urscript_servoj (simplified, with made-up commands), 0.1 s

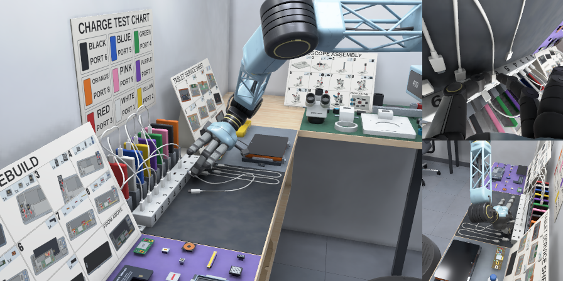R joints -19 85 -54 104 -50 -91 0, 769 -79 37, 53 55 -64, -9 79 60, 13, tips 0 -17 176, 30 122 159, 0 19 178, -30 125 157. Torso joints 597. Base. Camera 640 1054 574, 7 -93 -36, -100 -8 1
servoj([-0.3374, 1.4887, -0.9397, 1.8136, -0.8732, -1.5921, -0.0023])
rq_move(234)
set_thumb([0.000, -0.017, 0.176])
set_index([0.030, 0.122, 0.159])
set_middle([0.000, 0.019, 0.178])
set_ring([-0.030, 0.125, 0.157])
set_torso([0.597])
set_base([0.000, 0.000, 0.0000])

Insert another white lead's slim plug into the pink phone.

servoj([-0.3397, 1.4903, -0.9366, 1.8088, -0.8696, -1.5862, -0.0006])
rq_move(233)
set_index([0.030, 0.125, 0.157])
set_base([0.000, 0.000, -0.0001])
